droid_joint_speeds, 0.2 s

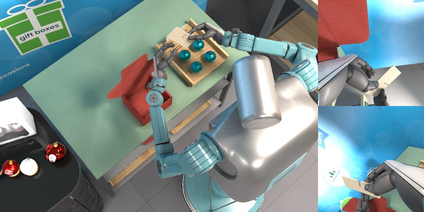R joints 30 44 -35 130 18 -34 134, 502 -77 343, 29 96 3, 93 -28 -23, 0, tips 15 38 124, 24 51 125, 6 52 125. L joints 20 12 -24 99 117 -26 31, 512 7 314, 0 -83 56, -95 17 25, 18, tips 15 -30 125, 21 -63 126, 4 -64 125. Torso joints 293. Base. Camera -113 542 1736, 30 -22 -93, -60 -80 0

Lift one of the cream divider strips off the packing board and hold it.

[-0.01, 0.01, 0.01, 0.00, 0.00, 0.01, 0.00, 1.00, 0.000, 0.000, 0.000, 0.000, 0.000, 0.000, 0.000, 0.000, 0.000, 0.36, 0.28, -0.34, 0.04, -0.24, 0.17, 0.48, 0.89, 0.000, -0.014, 0.000, 0.000, 0.020, 0.001, 0.000, 0.017, 0.000, 0.000, 0.000, 0.000, 0.00]
